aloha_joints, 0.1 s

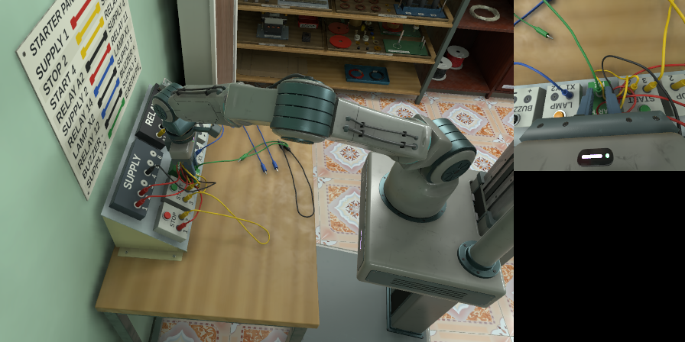R joints -31 60 -49 83 44 66 -35, 627 16 881, -13 -2 -99, -14 99 0, 21. Torso joints 535. Base. Camera 366 653 1692, 9 -63 -77, -98 -20 6
[-0.539, 1.039, -0.856, 1.453, 0.762, 1.149, -0.607, 0.20, 0.535, 0.000, 0.000, 0.000]

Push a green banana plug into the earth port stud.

[-0.550, 1.001, -0.871, 1.463, 0.739, 1.169, -0.598, 0.20, 0.535, 0.000, 0.000, 0.000]
